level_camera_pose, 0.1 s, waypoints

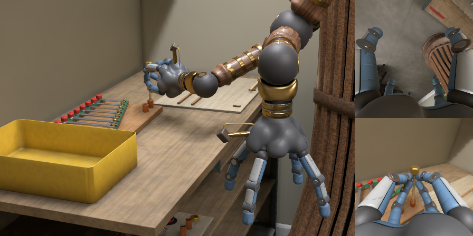R -106 504 2015, -65 4 76, 58 68 46, 12, tips 0 -16 180, 17 3 179, 2 16 179, -14 -2 178. L 190 548 1118, 0 100 0, -80 0 60, 195, tips 0 110 179, 110 0 179, 0 -110 179, -110 0 179. Base. Camera 653, -1 32 95, 100 2 0
R473626754435504576558568546012t500500500i500500500m500500500r500500500 L548637530500600500420500560195t500500500i500500500m500500500r500500500 B500500500

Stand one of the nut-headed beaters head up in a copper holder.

R473626754435505576559567545014t500499500i501499500m499502500r498501500
